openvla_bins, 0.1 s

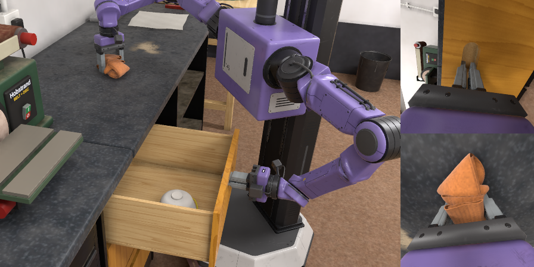R -323 -240 1527, -5 85 52, -74 32 -59, 64. L 77 131 1234, -95 -14 30, 3 86 50, 10. Base. Camera 876, 5 -85 -52

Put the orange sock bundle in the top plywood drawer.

128 127 127 128 128 128 145 128 128 128 128 128 128 81 128 128 128
